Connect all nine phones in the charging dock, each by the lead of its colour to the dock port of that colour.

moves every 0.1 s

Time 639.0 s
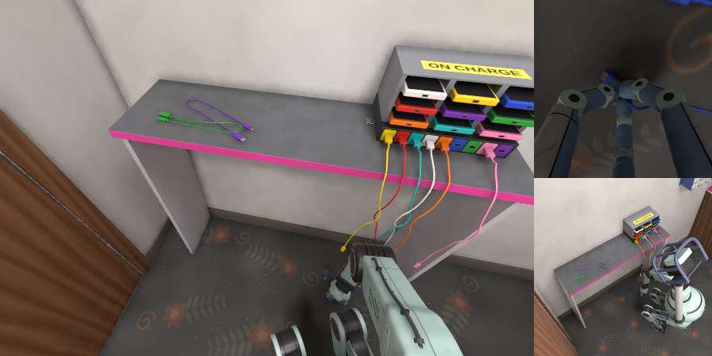C550 R579806328501600499599499513006t500489647i507499643m488509649e567659309 E485550

Rt500488500i507506501m496500498
Rt500486501i509509503m499500499
Rt500486500i505506503
Rt500491499i502504502
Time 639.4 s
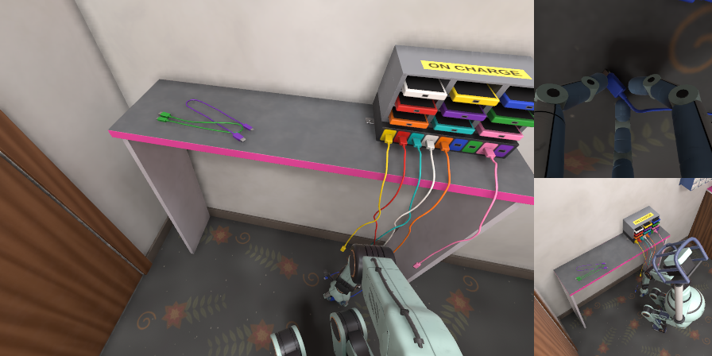C550 R578806327501600499599499513028t500470648i517507646m485509647e567660309 E485550

Rt500497499i499501501
Ri498500500
hold
Ri499500500
Rt500501499
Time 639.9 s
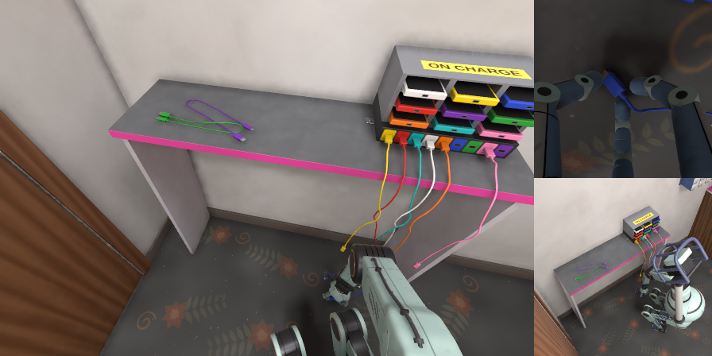C550 R578806327501600499599499513029t500468647i515508646m485509647e567660309 E485550

hold
hold
R500500499500504501500
R501500498499507501500
R502500499499506501500
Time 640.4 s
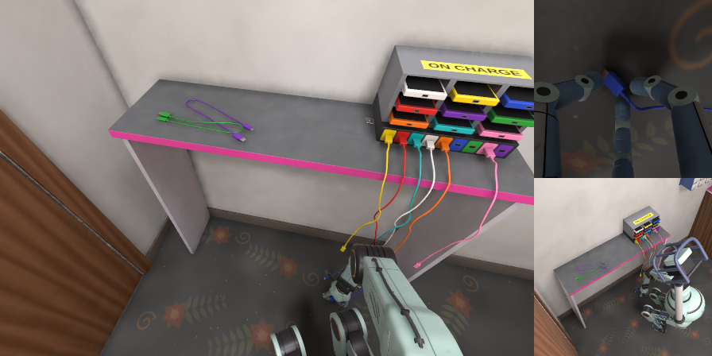C550 R579806327500600498600500507029t500468646i515508646m485509647e568660309 E485550

R501501500500505501500
hold
R501500500
hold
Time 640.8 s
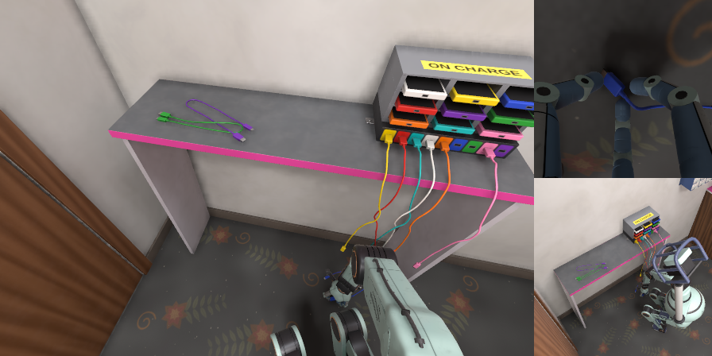C550 R579806327499600498600501504029t500468646i515508646m485509647e568660308 E485550

hold
Rt500510500i493496500m507496499
Rt500513500
Rt500510500
